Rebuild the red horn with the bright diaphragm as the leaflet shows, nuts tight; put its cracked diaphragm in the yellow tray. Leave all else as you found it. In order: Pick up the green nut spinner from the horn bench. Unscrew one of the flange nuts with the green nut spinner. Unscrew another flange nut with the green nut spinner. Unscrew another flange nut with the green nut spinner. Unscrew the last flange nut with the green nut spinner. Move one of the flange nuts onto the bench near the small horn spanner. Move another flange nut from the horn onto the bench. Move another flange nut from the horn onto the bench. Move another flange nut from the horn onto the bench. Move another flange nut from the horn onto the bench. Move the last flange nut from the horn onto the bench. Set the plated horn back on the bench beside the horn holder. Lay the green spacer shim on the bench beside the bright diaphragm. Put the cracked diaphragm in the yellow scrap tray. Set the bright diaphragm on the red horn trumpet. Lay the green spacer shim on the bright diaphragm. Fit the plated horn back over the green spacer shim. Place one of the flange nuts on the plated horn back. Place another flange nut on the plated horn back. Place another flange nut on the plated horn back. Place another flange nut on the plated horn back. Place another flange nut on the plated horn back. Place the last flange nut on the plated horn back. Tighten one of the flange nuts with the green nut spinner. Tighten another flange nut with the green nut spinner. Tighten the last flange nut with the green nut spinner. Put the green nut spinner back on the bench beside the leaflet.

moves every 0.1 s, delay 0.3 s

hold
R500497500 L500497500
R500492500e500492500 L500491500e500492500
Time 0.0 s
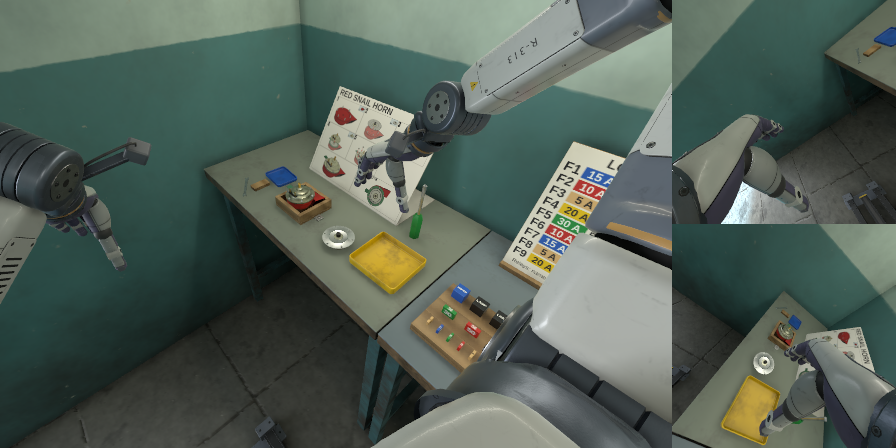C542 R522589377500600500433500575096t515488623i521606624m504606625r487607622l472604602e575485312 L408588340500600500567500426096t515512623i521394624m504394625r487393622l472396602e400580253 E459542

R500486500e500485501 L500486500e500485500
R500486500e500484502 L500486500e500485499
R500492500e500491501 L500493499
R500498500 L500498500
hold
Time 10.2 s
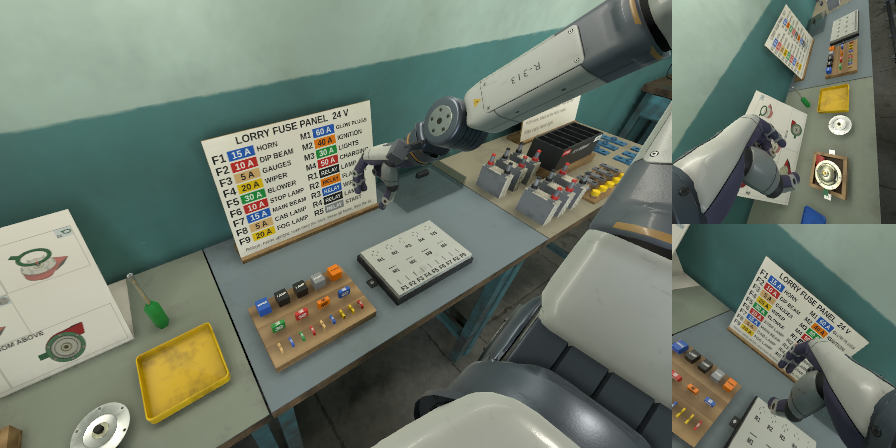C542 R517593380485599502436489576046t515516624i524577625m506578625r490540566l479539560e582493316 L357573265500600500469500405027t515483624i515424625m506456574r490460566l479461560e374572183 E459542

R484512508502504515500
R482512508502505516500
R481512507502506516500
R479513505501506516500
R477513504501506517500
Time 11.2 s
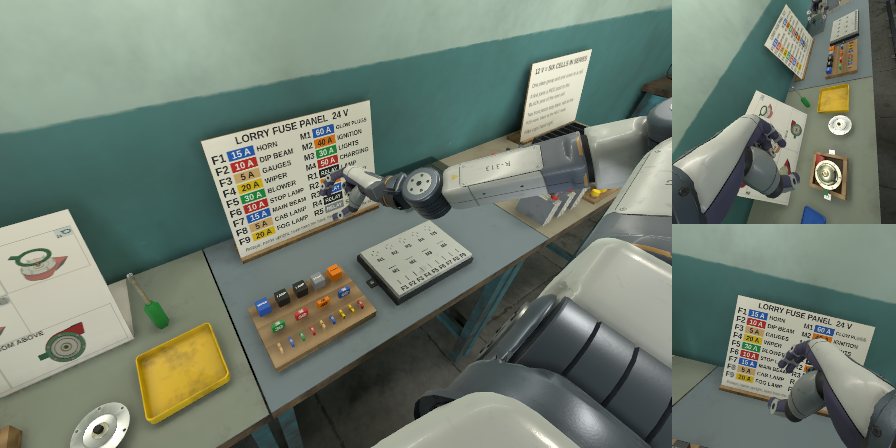C542 R496604386438577514466457583046t515516624i524577625m506578625r490540566l479539560e600536328 L357573265500600500469500405027t515483624i515424625m506456574r490460566l479461560e373572183 E459542

R468512497497510516500e484562503
R467514496496511515500e480561501
R468518494495511513500e474560499
R468520492494511512500e470556497
R467522489492512510500e466553495
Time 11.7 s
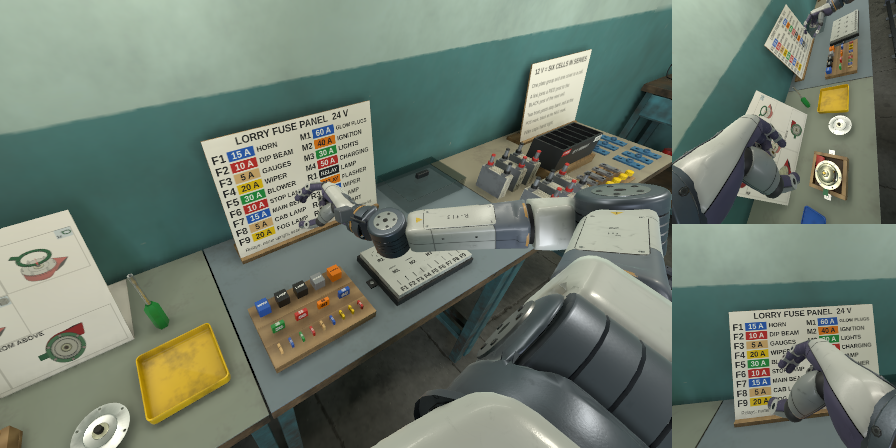C542 R480610386421556524494454589046t515516624i524577625m506578625r490540566l479539560e596568332 L357573265500600500469500405027t515483624i515424625m506456574r490460566l479461560e373572183 E459542

R466525485491512508500e462550493
R465526481491510505500e460545492
R463525477490509504500e458541491
R462522474490508502500e456536490
R462519470490507501500e456531489
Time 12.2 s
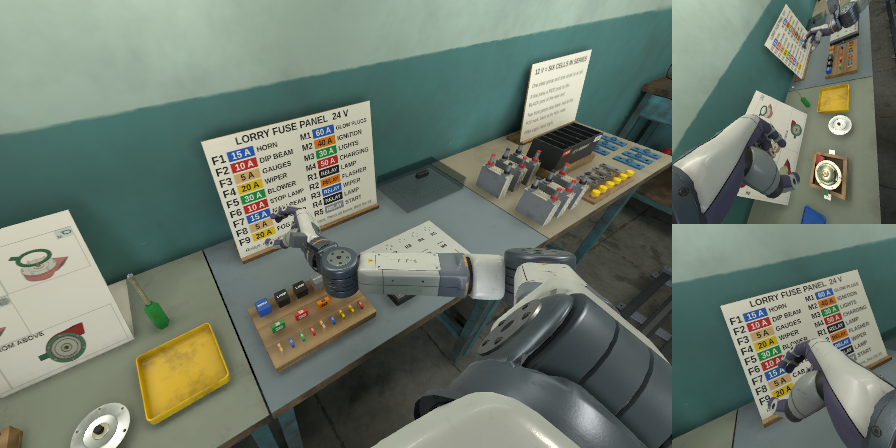C542 R463621381418545534520467592046t515516624i524577625m506578625r490540566l479539560e580597330 L357573265500600500469500405027t515483624i515424625m506456574r490460566l479461560e373572183 E459542

R463517468491506501500e456527488
R464513467491505501500e457523487
R465510466492503500500e459519487
R467506466492502499500e461515487
R470504468493502498500e464512487
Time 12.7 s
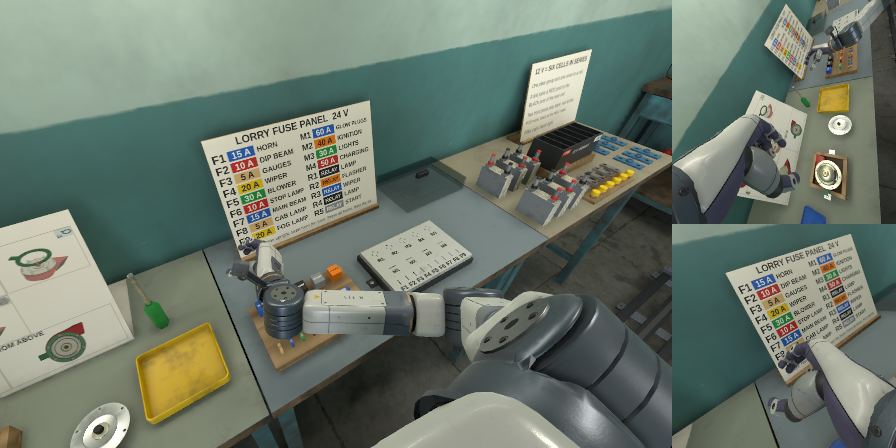C542 R444631366420548536533484593046t515516624i524577625m506578625r490540566l479539560e558615324 L357573265500600500469500405027t515483624i515424625m506456574r490460566l479461560e374572183 E459542

R473502469494501498500e467509488
R476500471495501499500e471507489
R480499474496500499500e475505490
R483498478497500499500e479503491
R487499482497500499500e483502493
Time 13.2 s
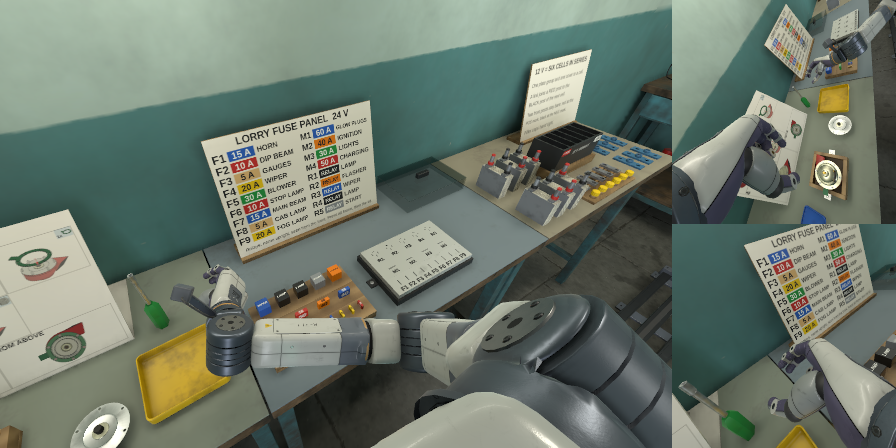C542 R428634349423554533536495593046t515516624i524577625m506578625r490540566l479539560e538622317 L357573265500600500469500405027t515483624i515424625m506456574r490460566l479461560e374572183 E459542

R490499486
R494499491498500500500
R497499496
hold
R500500500
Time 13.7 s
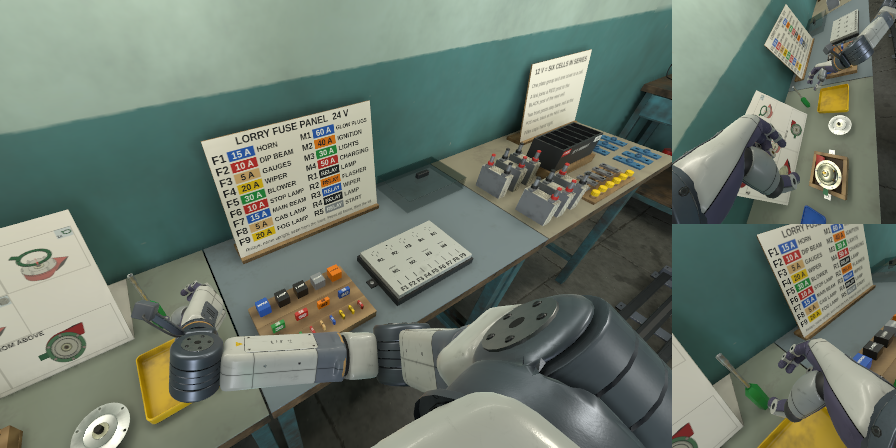C542 R421633339424557530536499593046t515516624i524577625m506578625r490540566l479539560e528624313 L357573265500600500469500405027t515483624i515424625m506456574r490460566l479461560e374572183 E459542

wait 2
E505500
E523502
E552505
E587508
E617511
E639513
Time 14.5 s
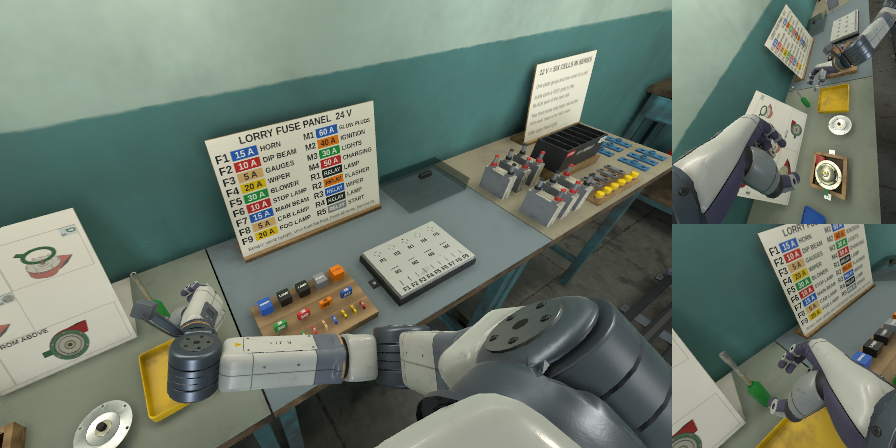C542 R423633341424557531539500592046t515516624i524577625m506578625r490540566l479539560e529625311 L358573268500600500467500406027t515483624i515424625m506456574r490460566l479461560e372572186 E460542

E648514
E645513
E629512
E602509
E567506
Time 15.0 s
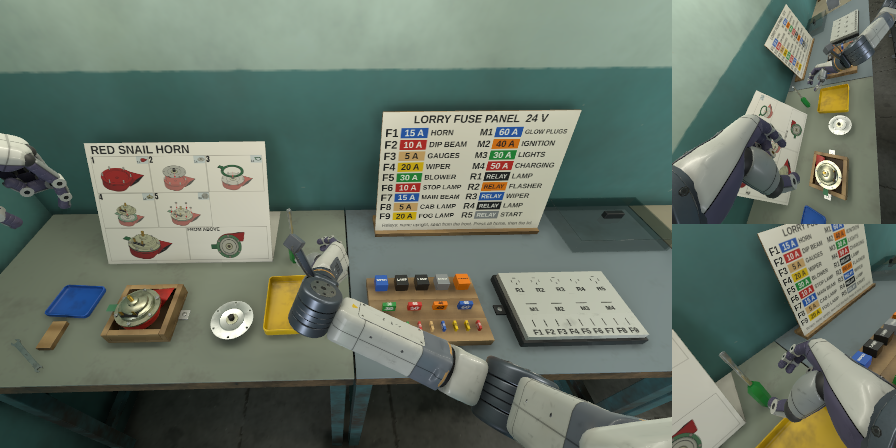C545 R497632366454557568583500555046t515516624i524577625m506578625r490540566l479539560e570623283 L403572342500600500420500440027t515483624i515424625m506456574r490460566l479461560e370571265 E494545

hold
hold
hold
hold
hold
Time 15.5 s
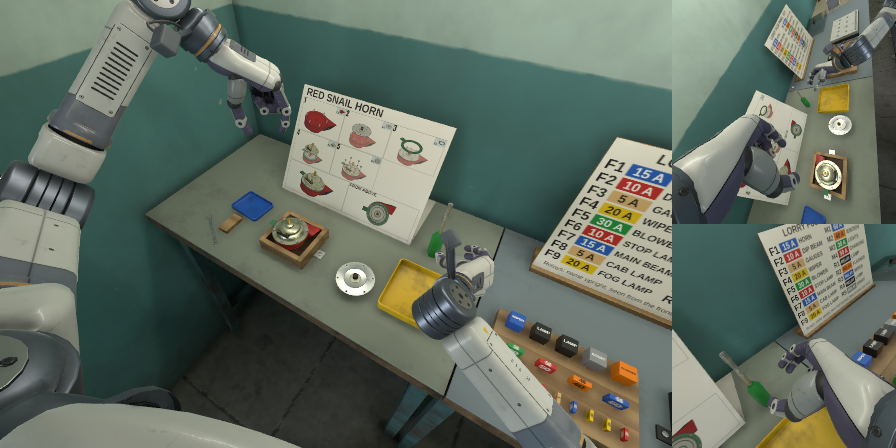C547 R564631351494557582600500507046t515516624i524577625m506578625r490540566l479539560e586623242 L470571376500600500401500487027t515483624i515424625m506456574r490460566l479461560e404570326 E523548

hold
R500503504
R500506510500499500500
R500511517
R499514522500499500500
R498515523500499500500
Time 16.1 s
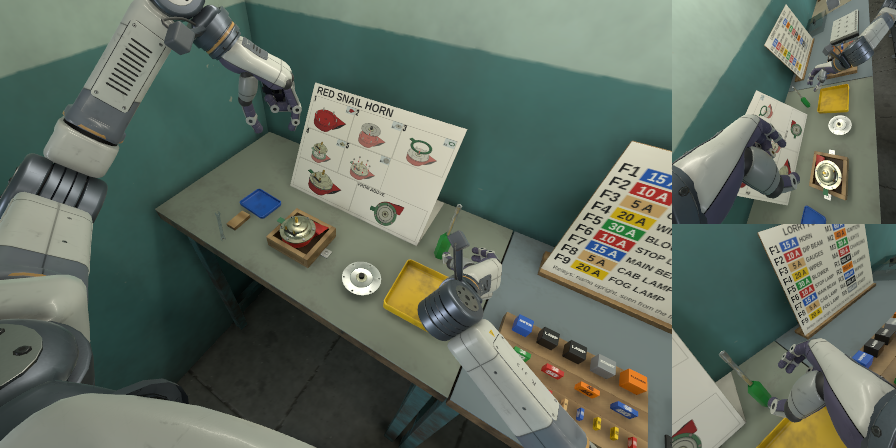C547 R566632351495557582600500506046t515516624i524577625m506578625r490540566l479539560e586623241 L473571376500600500401500488027t515483624i515424625m506456574r490460566l479461560e405570327 E524548

R499514522e495495515
R499512519
R499511517
R498511515
R499509513
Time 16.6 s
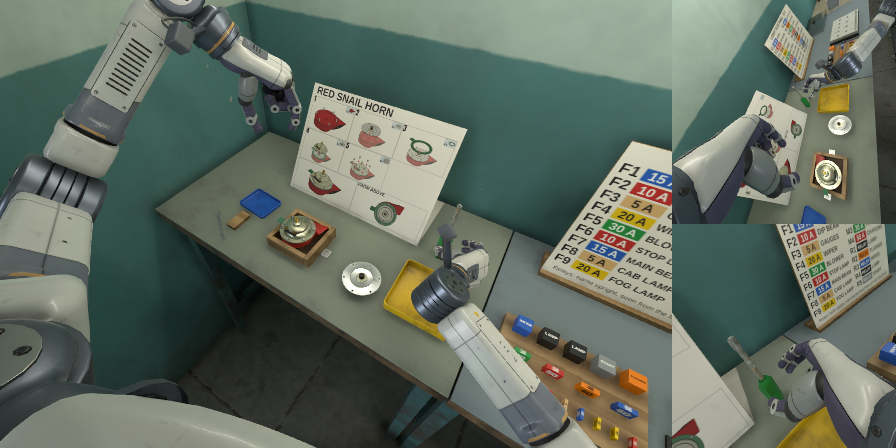C548 R566639361494557582600500507046t515516624i524577625m506578625r490540566l479539560e583621247 L473571376500600500401500488027t515483624i515424625m506456574r490460566l479461560e406570327 E524548

R499507510
R500505506
R500502503
R500500501
hold
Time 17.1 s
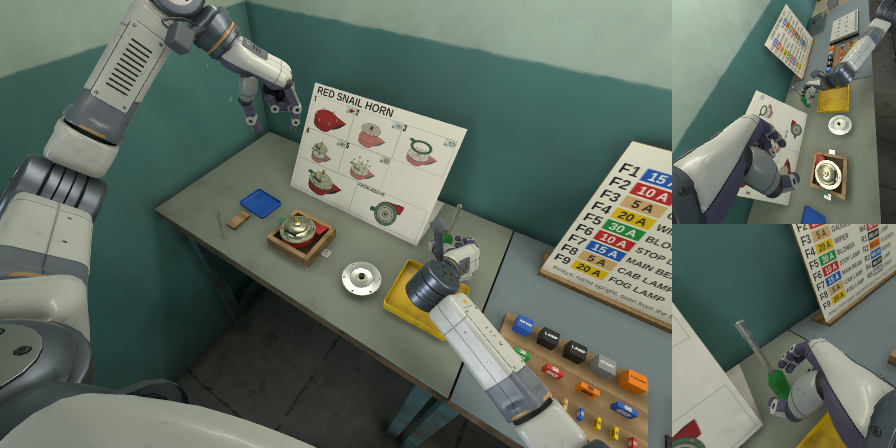C548 R565643368494557582600500507046t515516624i524577625m506578625r490540566l479539560e579620253 L473571376500600500401500488027t515483624i515424625m506456574r490460566l479461560e406570327 E524548

hold
Rt500505500i500495500m500495500
hold
Rt500505500i500495500m500495500
Rt500504500i500495500m500495500
Rt500504500i500495500m500495500
Rt500504500i500495500m500495500
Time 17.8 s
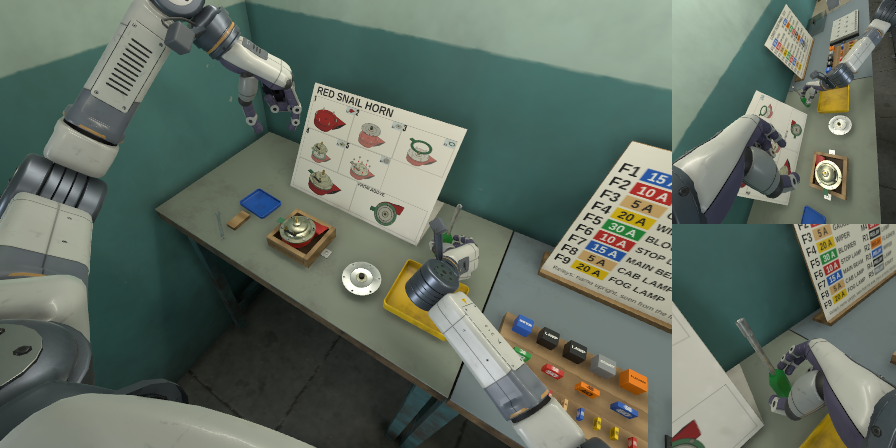C548 R565644369494557582600500507038t515520625i524573625m506573625r490540566l479539560e579620253 L473571376500600500401500488027t515483624i515424625m506456574r490460566l479461560e405570327 E524548

Rt500505500i500495500m500495500
Rt500505500i500495500m500495500
Rt500505500i500495500m500495500
Rt500502500i500499500m500499500
Rt501518494i499492497m500493496r500501499l500500499
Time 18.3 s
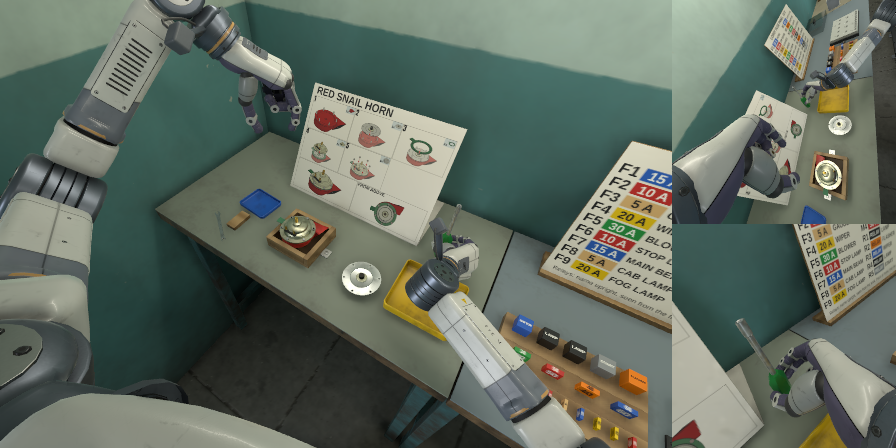C548 R565644369494557582600500507025t515526625i524566625m506566625r490540566l479539560e579620253 L473571376500600500401500488027t515483624i515424625m506456574r490460566l479461560e405570327 E524548

Rt503534486i498485494m500486493r500500497l500500497
Rt505543478i497479491m499480490l501500497
Rt505541479r500500497
Ri496478491m499478489r500500497l501501498
Rm499478490r500500497l500500498
Rt506541479r500500497l500500498
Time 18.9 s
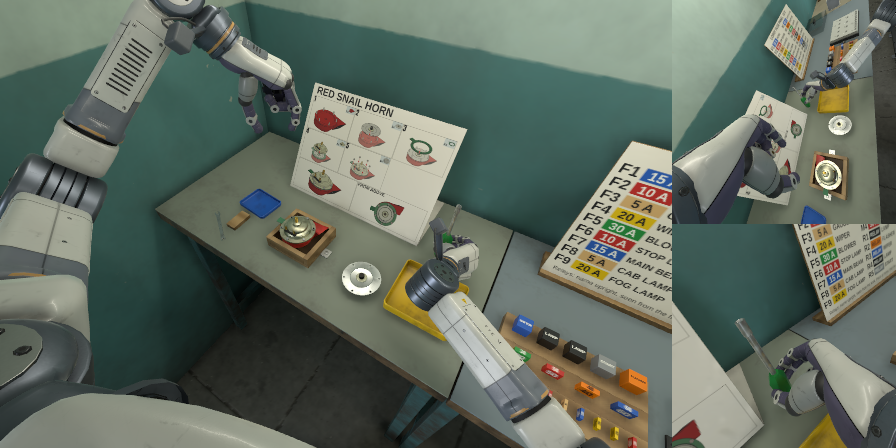C548 R565644369494557582600500507019t515530624i524564625m507564625r490540563l479539557e579620253 L473571376500600500401500488027t515483624i515424625m506456574r490460566l479461560e405570327 E524548

Rr500500497l500500498
hold
Rm502480490r500501498l500501498
R500498500
R500494500
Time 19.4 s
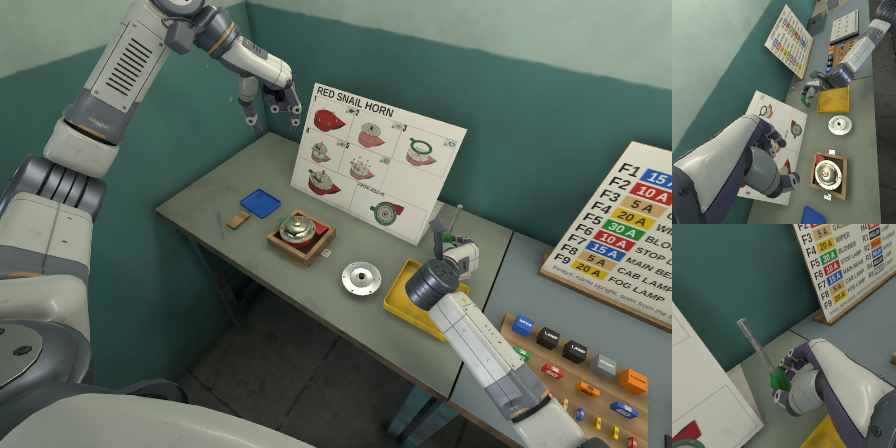C547 R565644369494557582600500507019t514529624i523564625m503563625r490540559l479540554e579620254 L473571376500600500401500488027t515483624i515424625m506456574r490460566l479461560e405570327 E524548

R500486500r499501499l500501499
R500480500
R500476495e508497500
R501475488r500501499
R503475477500500499500
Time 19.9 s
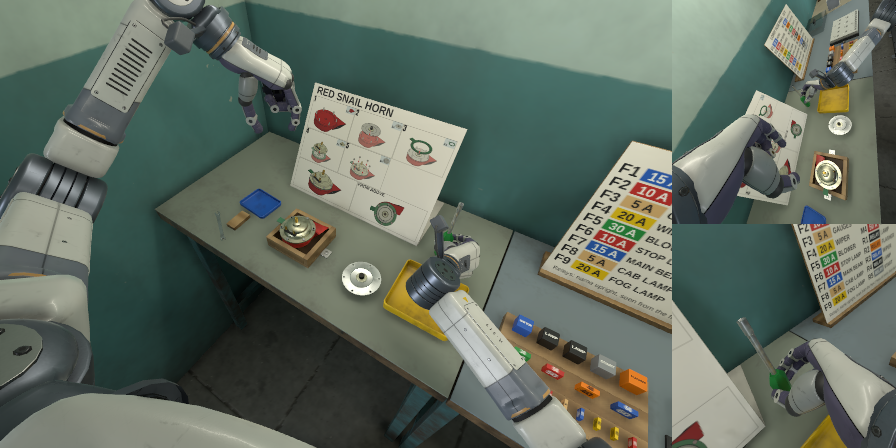C548 R565641368494557582600500507019t515529624i523564625m504563625r490541557l478541552e579620253 L473571376500600500401500488027t515483624i515424625m506456574r490460566l479461560e405570327 E524548

R504477470500500497500
R506476468501499492500
R508473471501499485500e520497487
R510470481502500475500e520491497
R510465493503500467500e518487507
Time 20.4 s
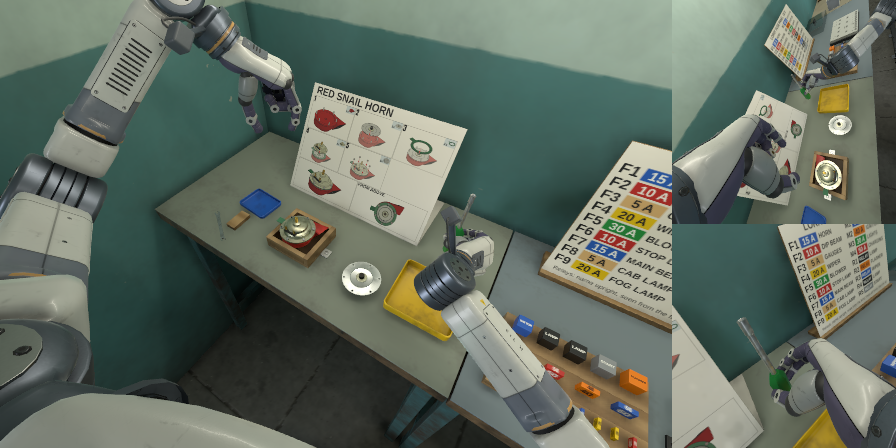C548 R566629360495557582600498507019t515529624i523564625m504563625r490542556l478542551e584620249 L473571376500600500401500488027t515483624i515424625m506456574r490460566l479461560e405570327 E524548

R506462501503500461500e515484514
R502459505503500458500e515482517
R494458505504499457500e513481519
R487458505504499457500e512480519
R479460504504499457500e509479520
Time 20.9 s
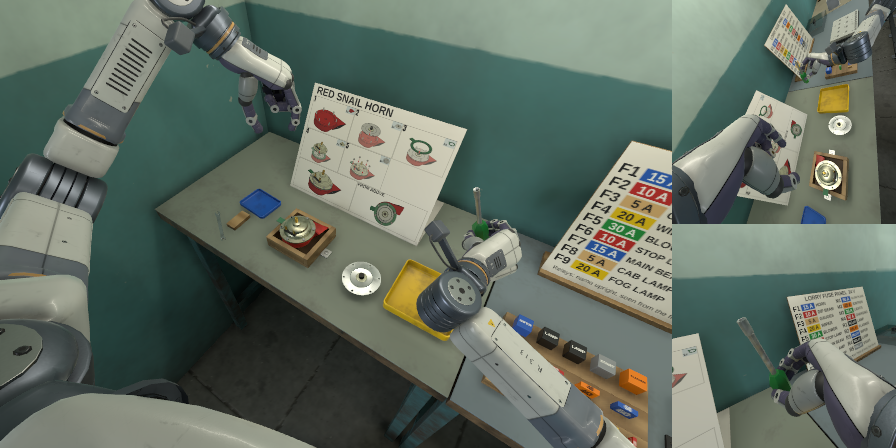C548 R572612352520551584588453507019t515529624i523564625m504563625r490542556l478542551e593615249 L473571376500600500401500488027t515483624i515424625m506456574r490460566l479461560e405570327 E524548

R473462504504500457500e507479520
R465467503504499457500e505480519
R460471502504499458500e504479519
R454476501504499457500t504541479r500501500e503478520
R451482501504499457500e501479519
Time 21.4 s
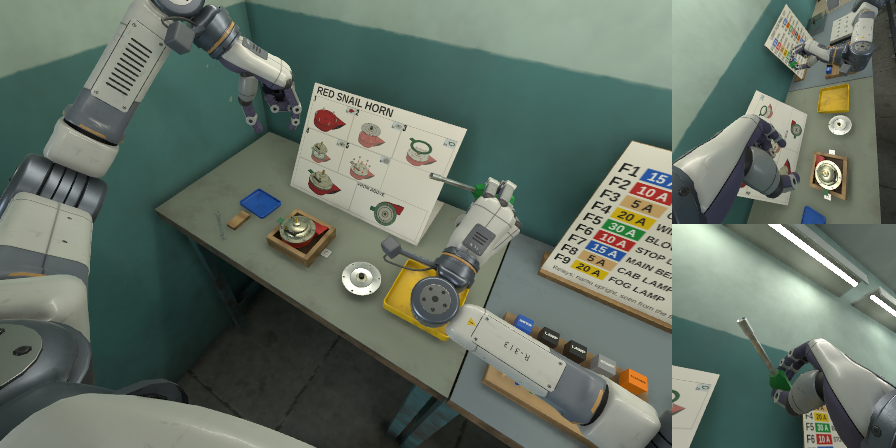C548 R565590355547518586530405503019t515529624i523564625m504563625r490542556l478542551e599605259 L473571376500600500401500488027t515483624i515424625m506456574r490460566l479461560e405570327 E524548

R447490501504499458500e499480519
R446497501504499458500e498479519
R445505500504499458500e496479518
R446511500504499459500e495480517
R447518500503499459500e494481516
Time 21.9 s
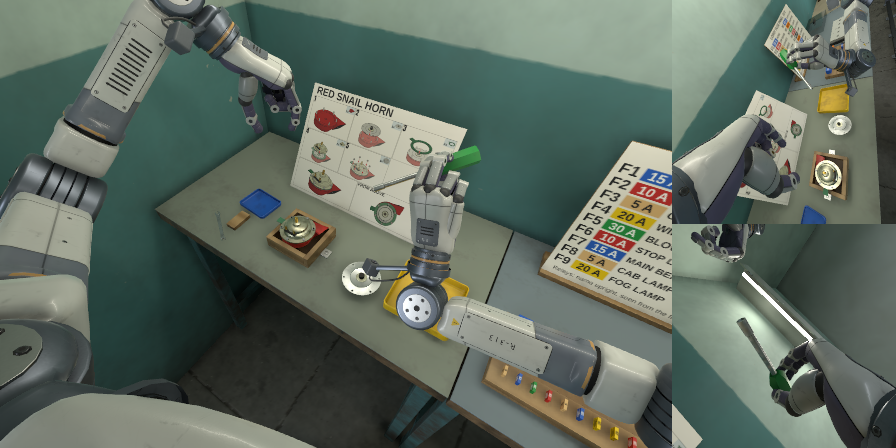C548 R541577355544474586456410496019t515529624i523564625m504563625r490543556l478542551e599594269 L473571376500600500401500488027t515483624i515424625m506456574r490460566l479461560e405570327 E524548

R449523500503499460500e493482516
R457525500503499464500
R465524501502499470500
R475518501501499478500
R484512500500499486500
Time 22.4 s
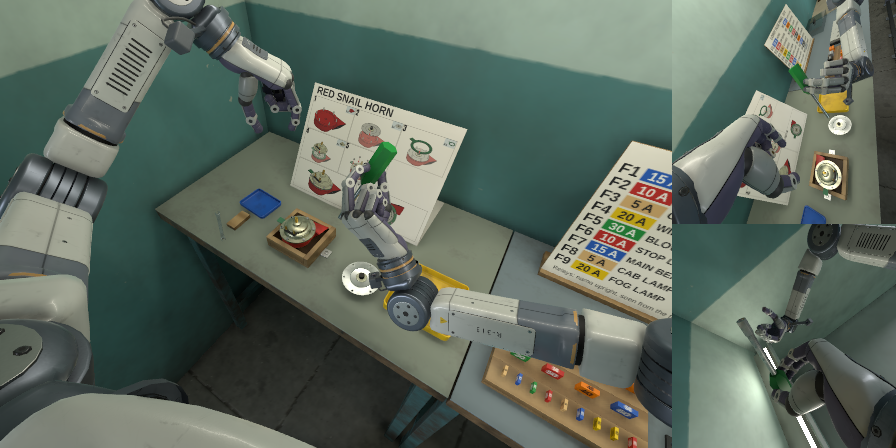C548 R512582354512446583407464490019t515529624i523564625m504563625r490543556l478542551e596585278 L473571376500600500401500488027t515483624i515424625m506456574r490460566l479461560e405570327 E524548

R493507500500499492500
R498502500
hold
hold
hold
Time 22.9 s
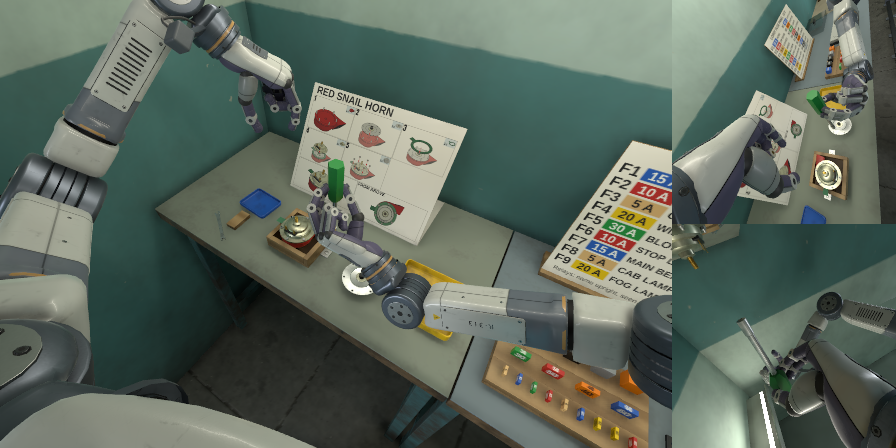C548 R499591354491442581401500489019t515529624i523564625m504563625r490543556l478542551e594581281 L473571376500600500401500488027t515483624i515424625m506456574r490460566l479461560e406570327 E524548

L505500496
L511500491
L520500484
L527499478
L535499471
L539499467
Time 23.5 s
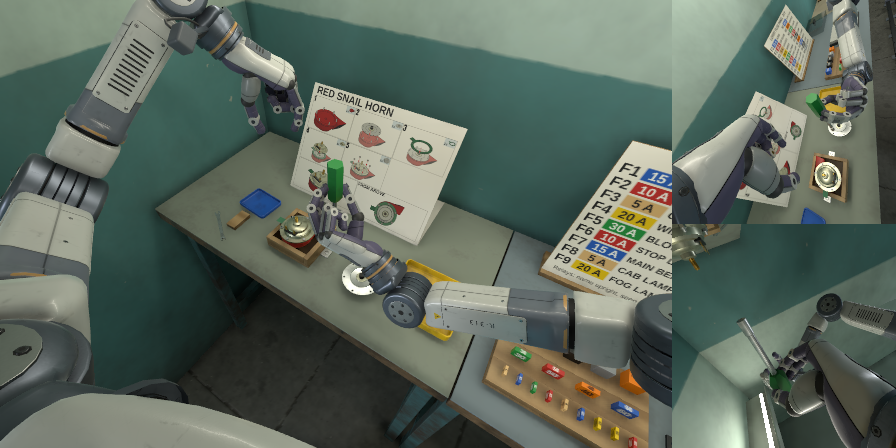C548 R499591354490443581401500488019t515529624i523564625m504563625r490543556l478542551e594580281 L475571375500600500401500488027t515483624i515424625m506456574r490460566l479461560e406570328 E524548

L537499469
L531499474
L523499481
L515500488
L507500494
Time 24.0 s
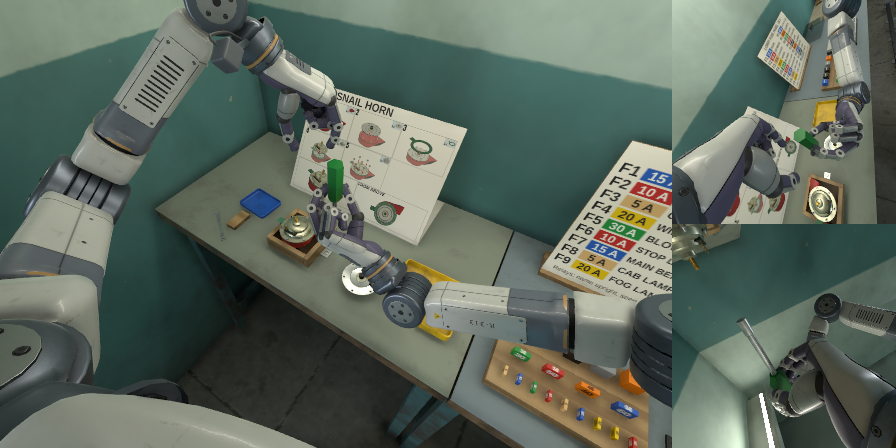C548 R499591355490443581401500488019t515529624i523564625m504563625r490543556l478542551e594580282 L492570361500600501401500488027t515483624i515424625m506456574r490460566l479461560e412573331 E524548

hold
L500500500
hold
hold
R500500500 L500503500
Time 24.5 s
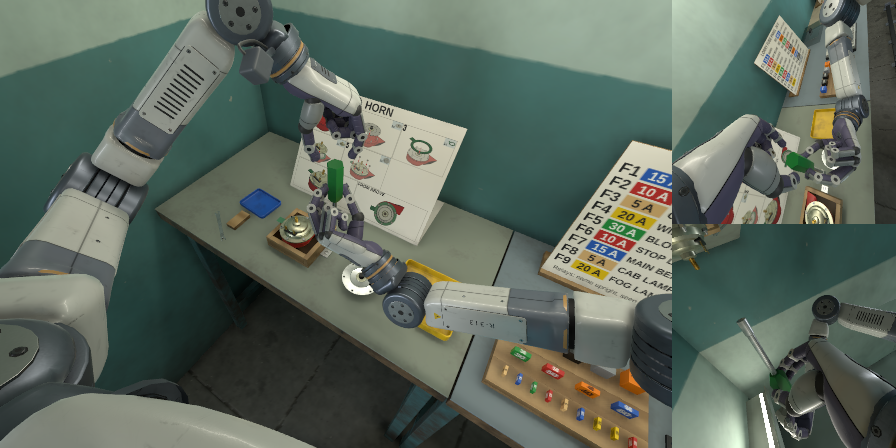C548 R499591354490443581401500488019t515529624i523564625m504563625r490543556l478542551e594580282 L499570355500600500401500488027t515483624i515424625m506456574r490460566l479461560e416573332 E524548

L501506500
L501511501
L501514501501499501500
L500517501
L500517500
Rt503541479i497478491 L500513500
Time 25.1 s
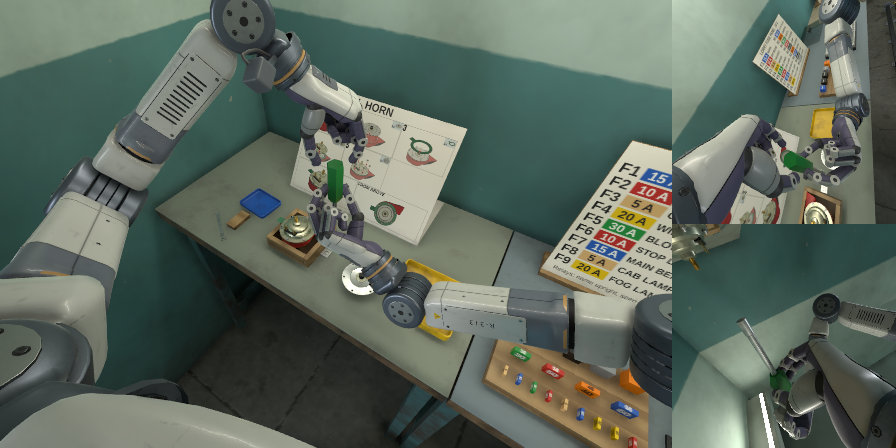C548 R499591354490443581401500488019t515529624i523564625m504563625r490543556l478542551e594580282 L500573355500600500401500488027t515483624i515424625m506456574r490460566l479461560e416574332 E524548

L500508500
L500504500
hold
hold
hold
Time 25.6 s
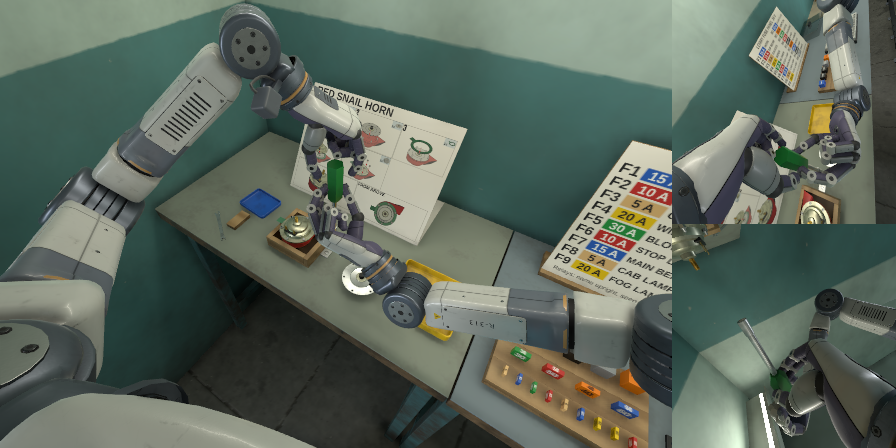C548 R499591354490443581401500488019t513529624i521564625m504564625r490543556l478542551e594580282 L499580355499600501401499487027t515483624i515424625m506456574r490460566l479461560e414577330 E524548

Lt500495500i500504500
hold
Lt500495500i500504500
Lt500496500i500504500
Lt500496500i500504500
Li500504500
Lt500496500i500504500
Lt500496500i500504500
